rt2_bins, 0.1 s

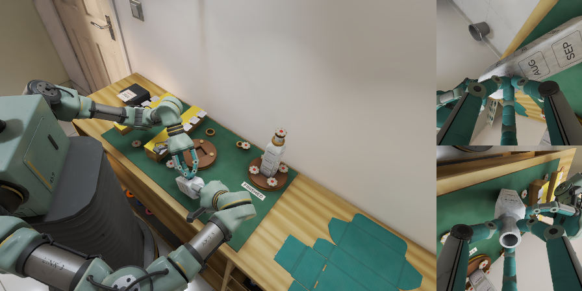R 535 -94 195, -28 66 -70, 8 74 67, 23, tips 0 -19 146, 16 11 146, -17 11 146. L 500 -4 168, 20 -68 -71, -24 66 -71, 1, tips 0 12 146, 6 -2 146, -6 -4 147. Base. Camera 492 -510 898, 14 65 -75, 99 -16 4

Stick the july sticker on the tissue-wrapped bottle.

0 128 128 128 128 128 128 241 128 128 128 128 128 128 129 129 128 129 127 127 128 128 128 255 128 128 128 128 128 128 127 127 129 128 128 128
